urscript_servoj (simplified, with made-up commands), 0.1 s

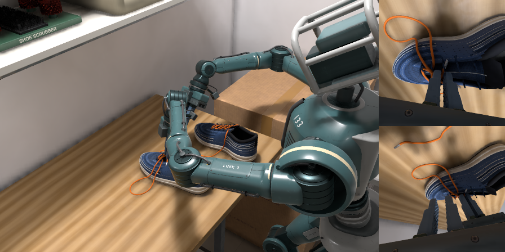R joints 85 44 -85 90 105 -59 -21, 546 -111 153, 18 57 -80, -90 43 10, 14. L joints 80 6 -79 69 66 -101 111, 542 21 103, 13 17 -98, -77 64 1, 7. Torso joints 372. Base. Camera 24 884 919, 37 -73 -57, -90 -43 -3
right: servoj([1.4854, 0.7742, -1.4753, 1.5779, 1.8268, -1.0357, -0.3696])
right: rq_move(223)
left: servoj([1.4047, 0.1002, -1.3796, 1.2059, 1.1544, -1.7558, 1.9318])
left: rq_move(239)
set_torso([0.372])
set_base([0.000, 0.000, 0.0000])

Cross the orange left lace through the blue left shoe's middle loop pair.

left: servoj([1.4291, 0.0992, -1.4014, 1.2332, 1.1275, -1.7657, 1.8943])
left: rq_move(236)
set_base([0.000, 0.000, -0.0001])
